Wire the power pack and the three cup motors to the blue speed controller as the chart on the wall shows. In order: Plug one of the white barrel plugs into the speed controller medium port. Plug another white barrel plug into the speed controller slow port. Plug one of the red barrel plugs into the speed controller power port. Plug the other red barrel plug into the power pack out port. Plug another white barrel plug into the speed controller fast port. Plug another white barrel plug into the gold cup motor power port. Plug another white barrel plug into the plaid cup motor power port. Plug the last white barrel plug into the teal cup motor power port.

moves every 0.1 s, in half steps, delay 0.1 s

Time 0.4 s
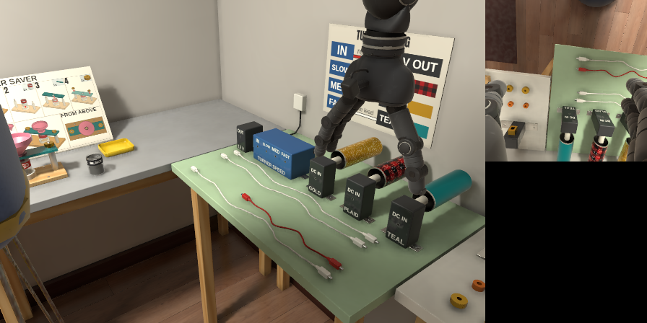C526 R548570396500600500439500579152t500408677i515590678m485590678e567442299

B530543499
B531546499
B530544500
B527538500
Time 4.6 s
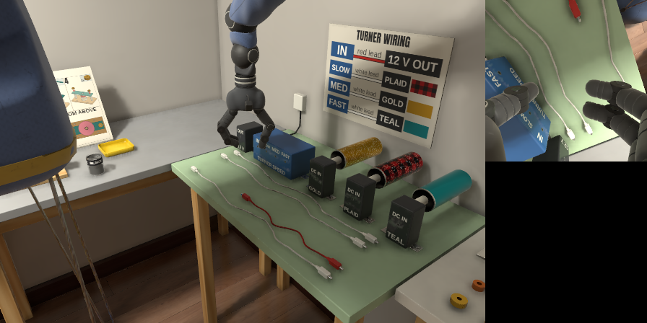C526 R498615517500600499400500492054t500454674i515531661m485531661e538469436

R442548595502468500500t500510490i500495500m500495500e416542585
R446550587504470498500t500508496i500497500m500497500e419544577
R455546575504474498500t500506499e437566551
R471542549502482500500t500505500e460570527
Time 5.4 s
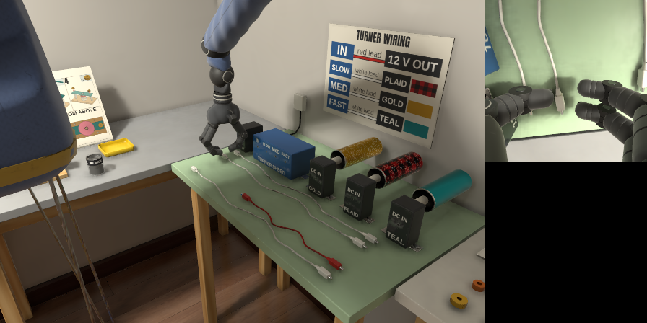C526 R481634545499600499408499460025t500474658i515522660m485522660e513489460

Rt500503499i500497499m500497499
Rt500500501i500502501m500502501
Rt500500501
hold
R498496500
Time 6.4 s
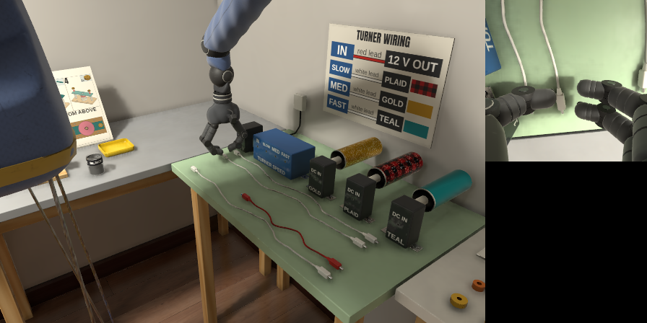C526 R481634546500600500409500460023t500477659i515522660m485522660e513489460

R506534506
R506534504
R500528502
R498518500
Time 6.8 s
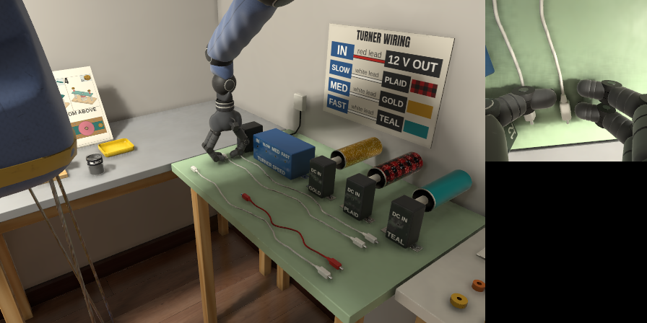C526 R483641547500600500408500460023t500477659i515522660m485522660e513497459

R486508490
R476504482
R472504480
R476502484i500501501
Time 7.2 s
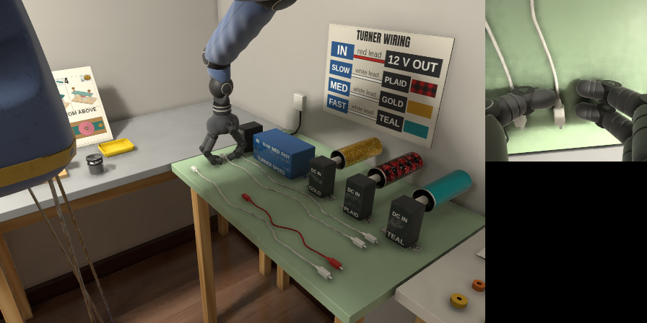C526 R480643545500600501408501460022t500477658i515521659m485522660e513499459

R482502488
hold
Ri500502502m500501501
hold
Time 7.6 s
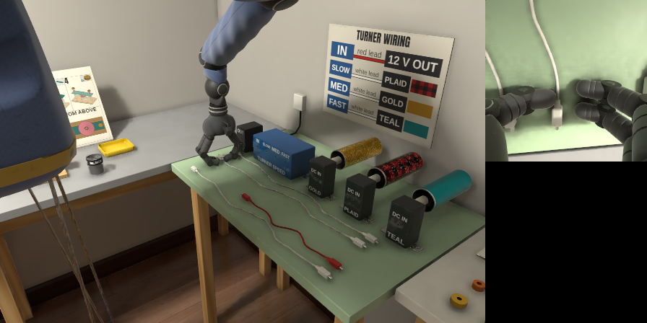C526 R478643544500600501408501460022t500477658i515521659m485522660e514499458

hold
R500502508498490500500
R502500516498480500500t500499501m500501501
R500502522500480500500i500502502
R500504520500484500500t500499501e480514512
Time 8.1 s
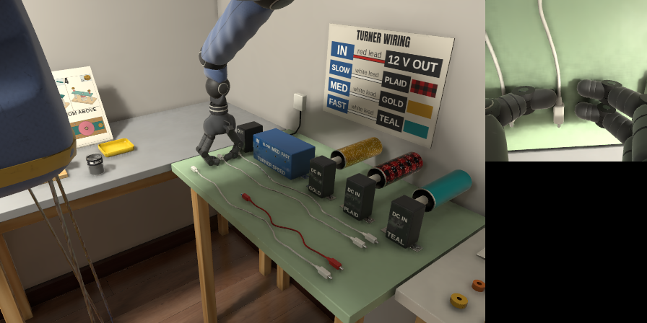C526 R478643545500600500411500454023t500477658i515522660m485522660e511498460

R500506512e486518506
Re492514504
Rt500504500i500495500m500495500
hold
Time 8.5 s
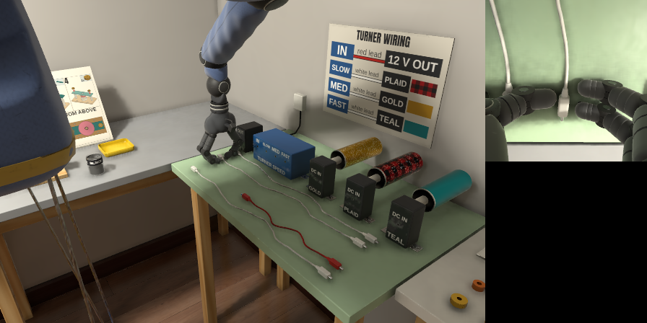C526 R478643548500600499415499448023t500477658i515523660m485522660e509499461

R498504502500498500500t500504500i500495500m500495500
R498504500t500503500i500495500m500495500
Rt500502501i500496501m500495501
Rt500502501i500496501
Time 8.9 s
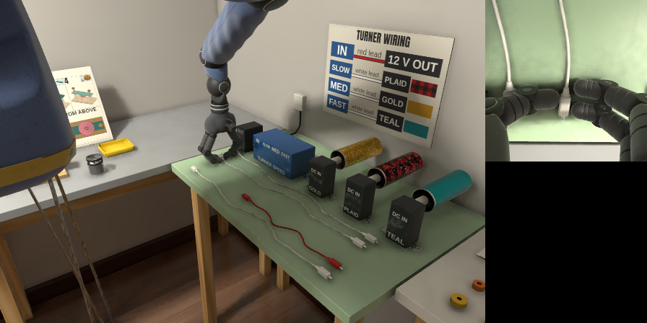C526 R478643548500600499415499447014t500481658i515518660m485517660e509499462

Rt500503501i500496501m500496501
Rt500498500i500495500m500501500
Rt500498500i500495500m500501500
Rt500500499i500499500m500499500
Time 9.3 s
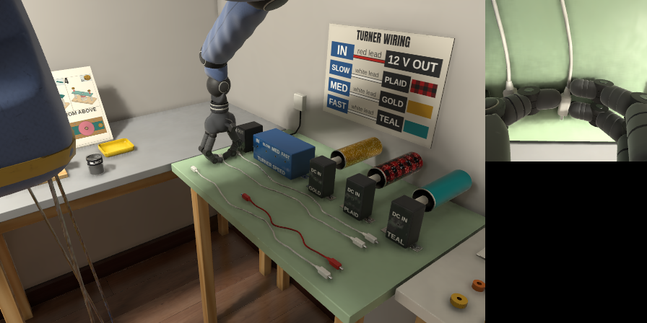C526 R478643548499600499415499447008t500483658i515513660m485514660e509499462

Rt500507498i500496498m500494498
Rt500514494i500492495m500489495
Rt500517490i500488492m500485492
Rt500516491i500487493
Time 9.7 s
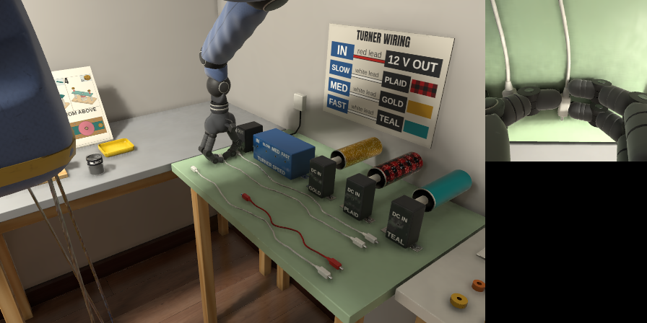C526 R478643548499600499415499447006t500484657i515511659m485513659e509499462

hold
Rt500516491
hold
hold
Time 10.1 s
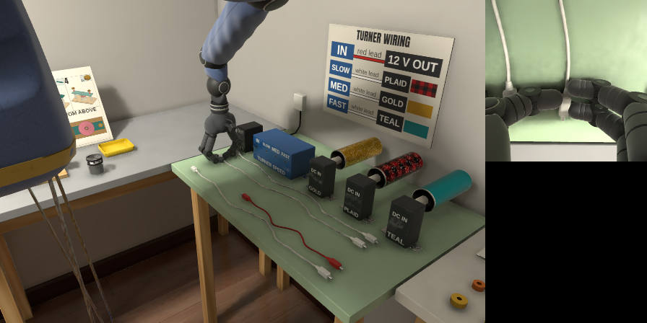C526 R478643548500600500415499447005t500484657i515510659m485513659e509499462

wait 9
R498480496500502500500
R502454492500506500500
R518440476500528500500
R535444457500552500500
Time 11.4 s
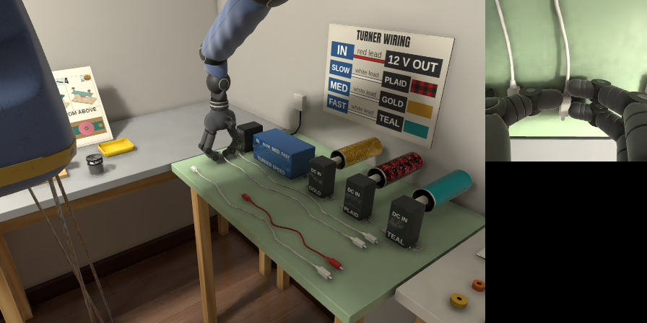C526 R478639548500600500414500449005t500485658i515510659m485513659e511496460

R547462443498568500500
R553482435498578500500e567516435
R555492431498582500500e567520429
R555490433498582500500
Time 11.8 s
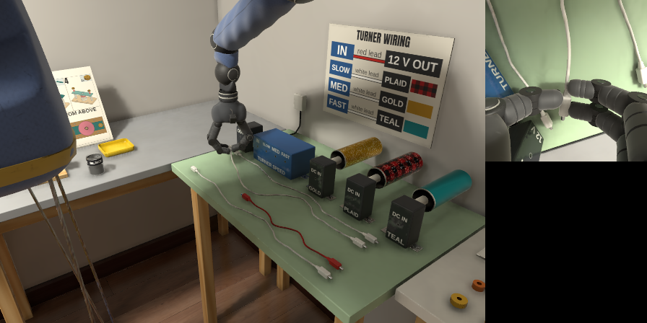C526 R488631536500600500400500495005t500485658i515510659m485513659e526496448

R553492433498582500500
R553496435498580500500
R557500445498574500500e543526435
R559504459498564500500e531520451
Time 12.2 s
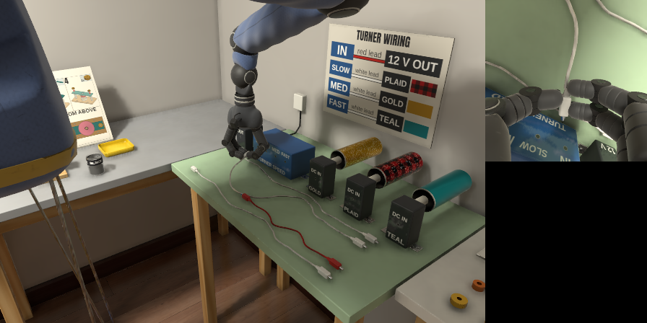C526 R500629522500600500416500554005t500485658i515510659m485513659e540501431

R550508485498540500500
R540508509500516500500
R520504514500504500500
hold
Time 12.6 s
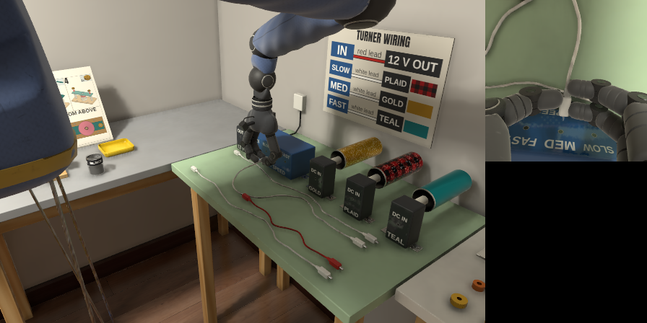C526 R512631518500600500438500578005t500485658i515510659m485513659e544504424

R498498500
R498498498500500498500
hold
hold
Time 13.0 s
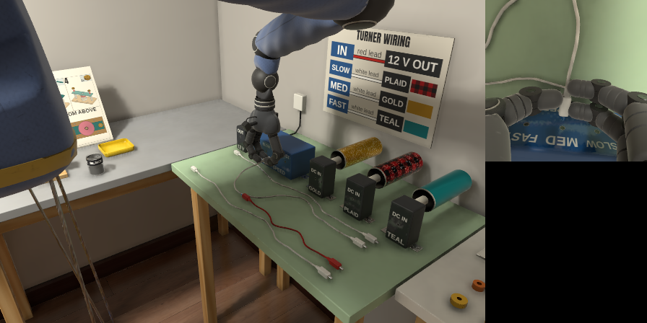C526 R513631518500600500438500579005t500485658i515510659m485513659e544504424

R502496504500498500500
R504494506500496500500
R506494506
R506496506
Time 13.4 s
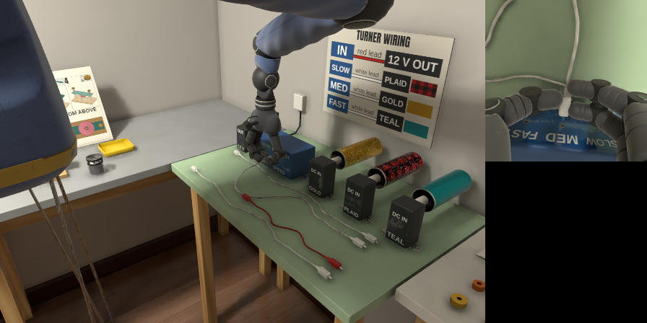C526 R513631519500600500437500578005t500485658i515510659m485513659e544504424

R506498506
R504498506
R506498506
R508496506
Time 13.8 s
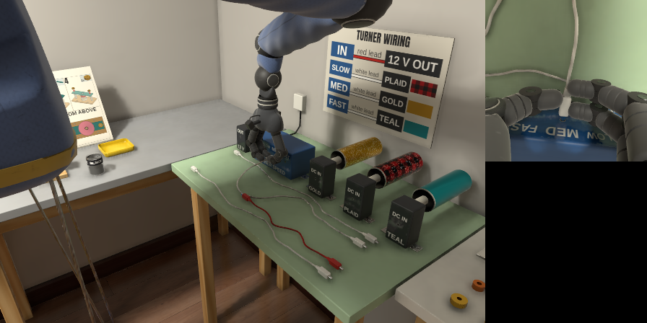C526 R515631520500600500437500578005t500485658i515510659m485513659e544504425

R508496508
R510496510
R512498510
R512496510
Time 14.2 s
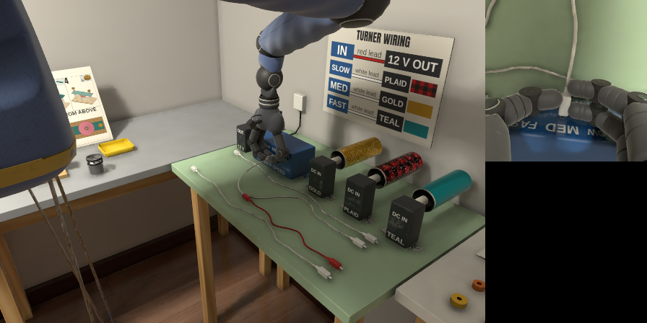C526 R516631521500600499437500577005t500484658i515510659m485513659e543504425

R508496508
hold
hold
R502496502
R496496498
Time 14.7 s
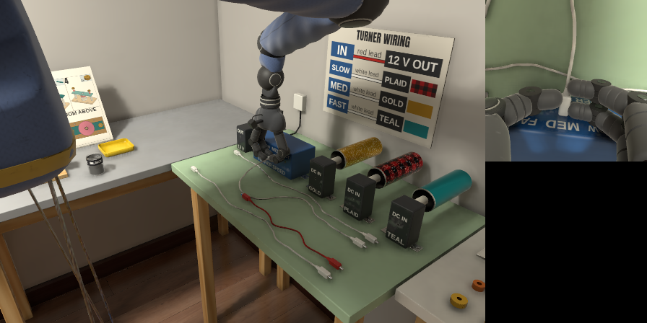C526 R517631521500600500437500578005t500484658i515510659m485513659e543504426

R494498498
hold
hold
Rt500515491i500489494m500487493
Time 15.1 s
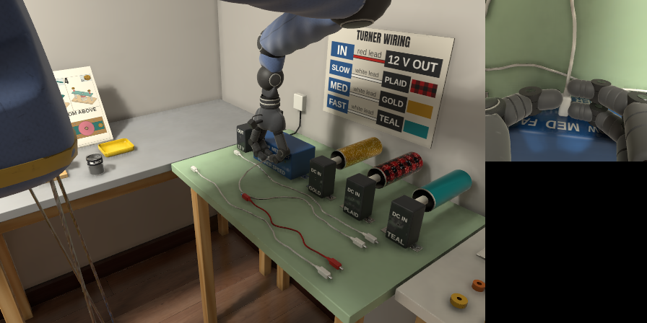C526 R517631521500600500437500578005t500484658i515510659m485513660e543504425

Rt500506496i500498498m500495497
Rt500496500i500508501m500505500
Rt500492501i500511501m500509501
Rt500491501i500512501m500510500
R498498500i500507501
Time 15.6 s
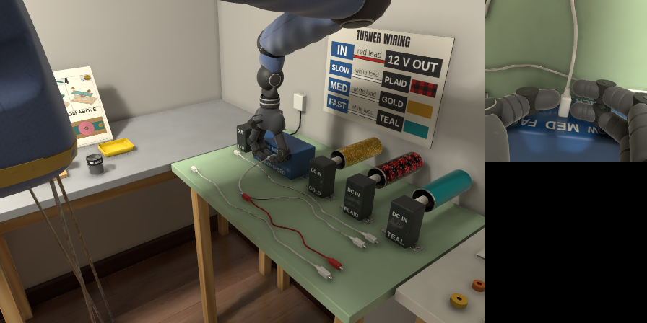C526 R517631521500600500437500578012t500481658i515516659m485517660e543504425

Rt500498500m500502500
Ri500499500
Rt500501500i500499500
hold
R494484500500498500500
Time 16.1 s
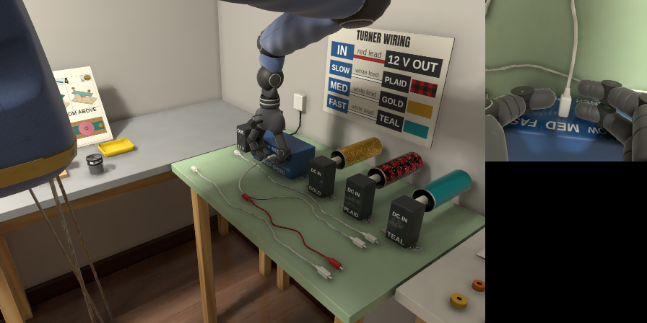C526 R517631521500600500437500577024t500476658i515522660m485522660e543504425

R488460498502496500500
R476442510502480500500e500460514
R463440533500452500500
R455450555500432498500
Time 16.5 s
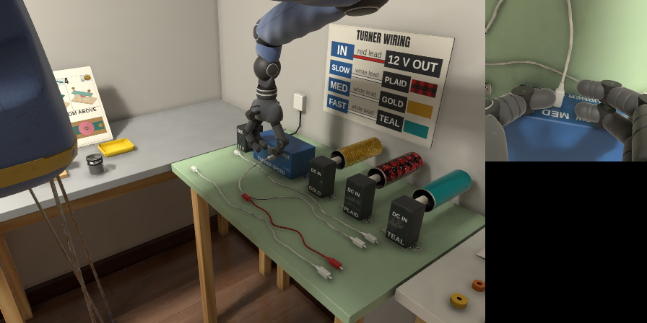C526 R513622523500600501428499569023t500476659i515522660m485522660e544499425

R453468565500424500500
R455484569500420500500
R457494569500420500500e437472577
R455496569500420498500e429472579
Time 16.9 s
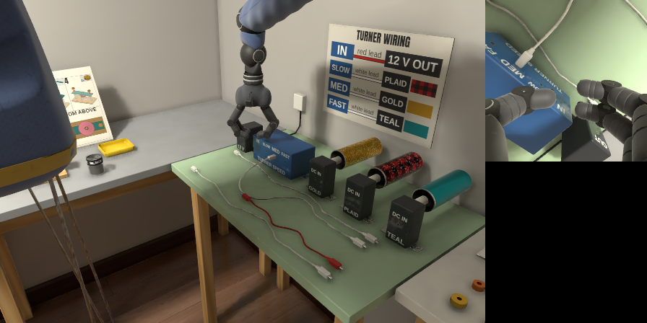C526 R504617537499600500402499518023t500476659i515522660m485522660e535490439

R453500569502418498500e427478573
R459522559502430500500
R471558539502452500500
R484574522502472500500
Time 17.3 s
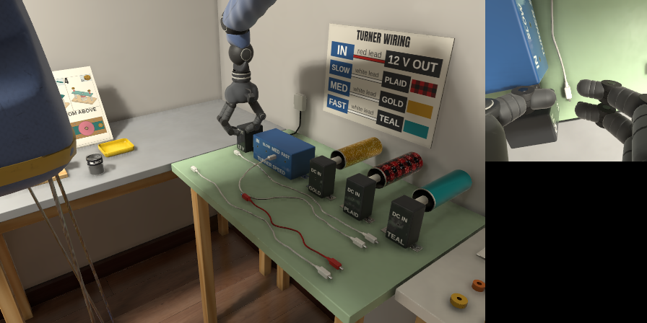C526 R496621551499600499407499463023t500476659i515522660m485522660e520485455

R496562508
R498538498
R500514496
hold
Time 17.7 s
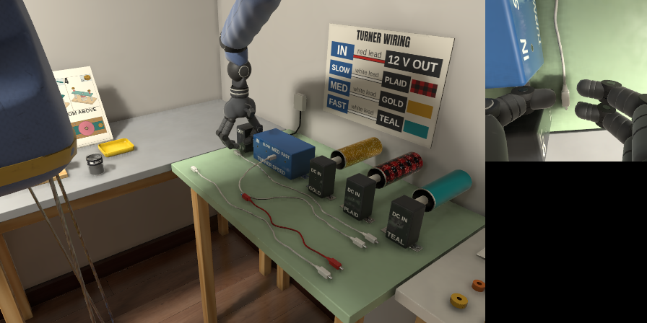C526 R494633553499600500410499455023t500476659i515522660m485522660e514494459

hold
R496498498
R498506498
R498520498500502498500
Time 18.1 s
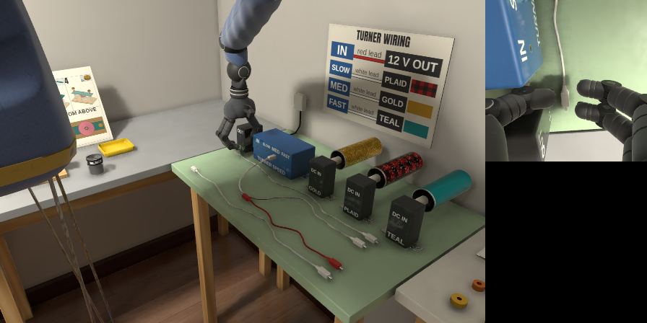C526 R494633553499600500410500456023t500476659i515522660m485522660e514494459

R498530498500504498500
R498534498
R498532498500502498500
R498526498
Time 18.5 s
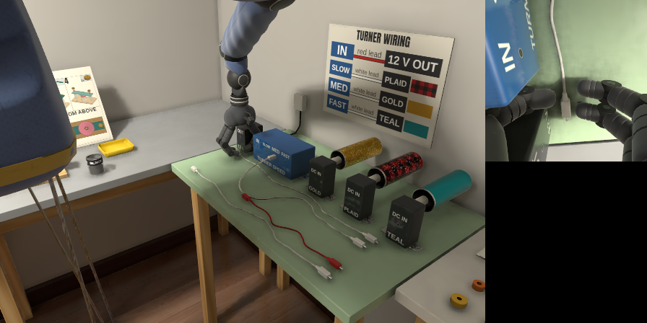C526 R494640553500600500410500457023t500476659i515522660m485522660e512499459

R492514494
R476504484
R464498475
R460498473i500501500e508496492
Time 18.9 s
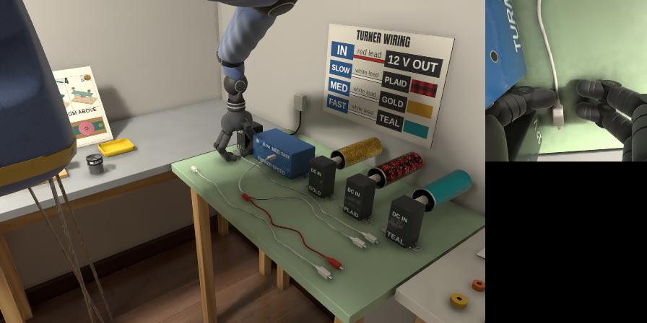C526 R491643551501600500409501458023t500476659i515521660m485522660e511502459

R458498473e504498498
R460498473e506502494
R462498475e504504496
R464498477
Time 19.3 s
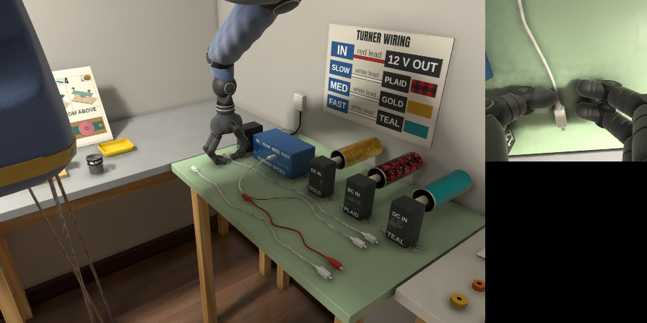C526 R483643545501600500409501458023t500476659i515522660m485522660e514501458

R474498484
hold
hold
hold
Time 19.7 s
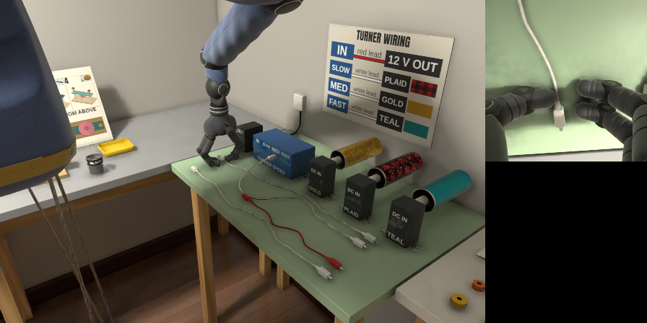C526 R479643542501600500409501458023t500476659i515522660m485522660e515501457

hold
R498498504500490500500
R500498510500478502500
R500498516500472502500
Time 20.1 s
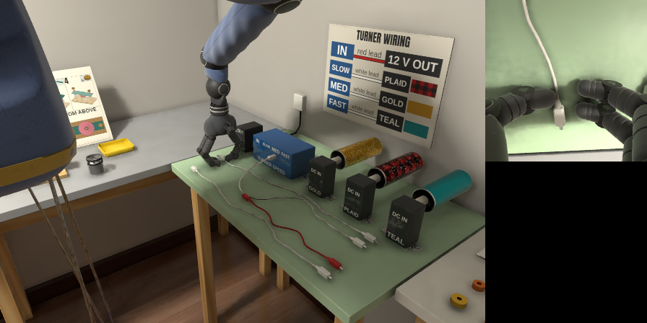C526 R479643543500600500412500453023t500477659i515522660m485522660e514500457

R500498518500470500500
R496500518500476500500
R496504516500482500500e482516510
hold
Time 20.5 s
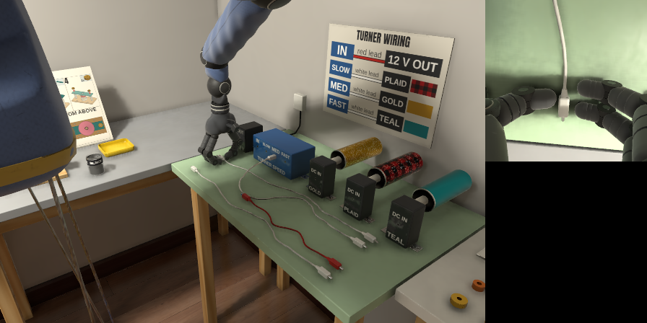C526 R479643547500600500423499436023t500477658i515522660m485522660e511498460

hold
Rt500504501i500496501m500496501
hold
Ri500496501m500495501
